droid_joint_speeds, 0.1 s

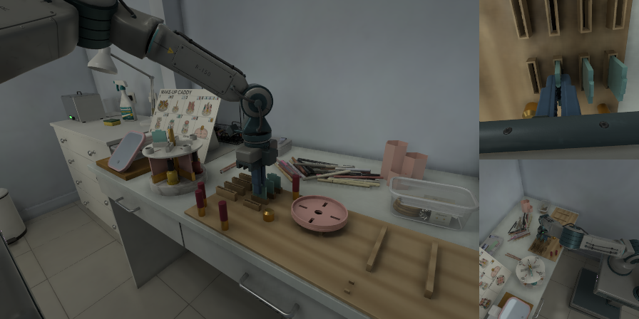R joints -27 67 -53 92 62 56 45, 618 -64 49, 0 0 -100, 100 -6 0, 4. Torso joints 513. Base. Camera 177 -368 349, 72 59 -37, 61 -79 -7

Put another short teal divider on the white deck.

[-0.02, -0.07, -0.05, 0.02, -0.06, 0.05, 0.03, 1.00, 0.000, 0.000, 0.000, 0.00]
